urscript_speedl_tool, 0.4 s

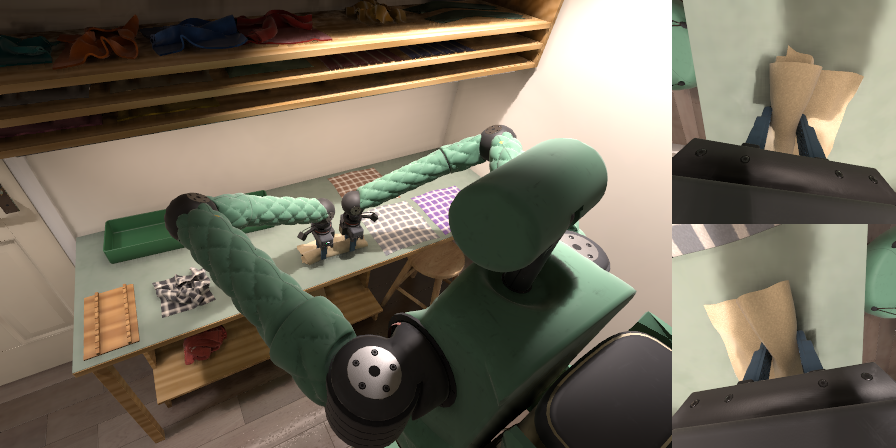R 97 1023 995, 0 100 -1, 40 -1 -92, 34. L -13 1022 949, 0 100 0, -40 0 92, 34. Base. Camera 1045, 3 68 74, 100 -4 0

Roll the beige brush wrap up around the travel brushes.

speedl(in_tool([0.002, 0.007, 0.009, 0.00, 0.00, 0.00]), a=5) # right
rq_move(182) # right
speedl(in_tool([-0.002, -0.007, 0.009, 0.00, 0.00, 0.00]), a=5) # left
rq_move(181) # left
set_base([0.000, 0.000, 0.000])
